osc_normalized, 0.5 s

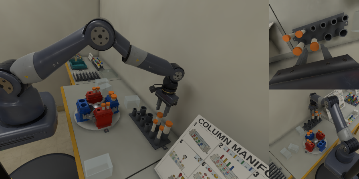R 646 -227 943, 0 0 -100, 0 100 0, 46. Base. Camera 195 -583 1363, 50 70 -50, 85 -50 15

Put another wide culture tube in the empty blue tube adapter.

[0.003, 0.004, -0.178, 0.000, 0.000, 0.000, 0.16, 0.000, 0.000, 0.000]
